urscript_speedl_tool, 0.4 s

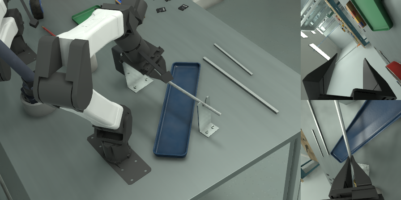R -58 795 911, 28 92 28, -69 39 -61, 7. L -393 749 1348, 87 10 49, -44 60 67, 75. Camera 886, -8 69 72, 99 12 0

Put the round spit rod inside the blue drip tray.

speedl(in_tool([0.055, -0.017, -0.038, -0.02, 0.01, 0.03]), a=5) # right
rq_move(255) # right
speedl(in_tool([0.000, 0.000, 0.000, 0.00, 0.00, 0.00]), a=5) # left
rq_move(0) # left
